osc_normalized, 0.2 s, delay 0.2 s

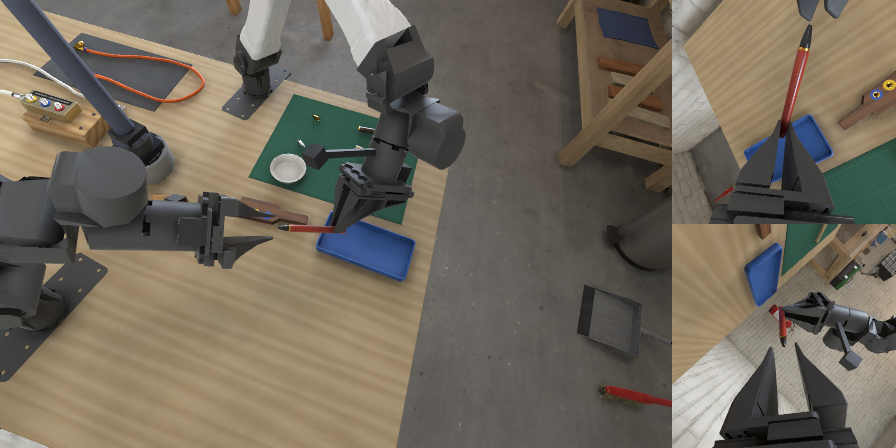R 330 -64 148, 76 57 -32, -34 76 56, 28. L 409 12 104, 4 -57 -82, -77 51 -39, 10. Camera 491 -244 585, -15 46 -87, 89 45 8

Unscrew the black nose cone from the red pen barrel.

[0.007, 0.002, -0.012, 0.410, 0.416, -0.313, 0.25, 0.000, 0.000, 0.000, 0.000, 0.000, 0.000, 0.86]
